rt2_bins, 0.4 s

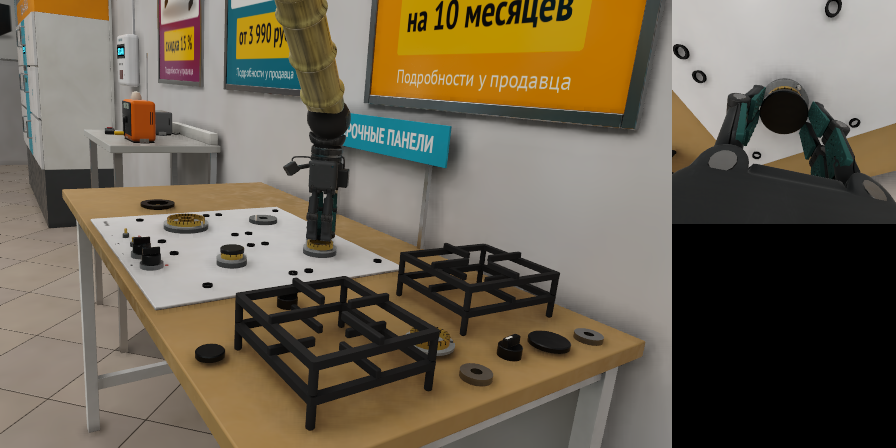R 802 -315 61, 0 0 -100, 77 64 0, 58. Base. Camera 69 -1113 344, 68 70 -24, 73 -68 7

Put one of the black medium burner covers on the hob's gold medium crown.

0 128 129 122 128 128 128 146 128 128 128
